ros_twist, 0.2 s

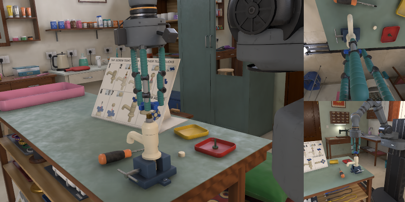R 536 16 201, -1 0 -100, 66 -75 -1, 44. Base. Camera 24 435 365, 75 -62 -24, -65 -76 -6

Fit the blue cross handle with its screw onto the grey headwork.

twist: {linear: {x: 0.000, y: 0.003, z: -0.021}, angular: {x: -0.02, y: -0.01, z: -0.13}}
gripper: {position: 0.035}
cmd_vel: {linear: {x: 0.000, y: 0.000}, angular: {z: 0.00}}
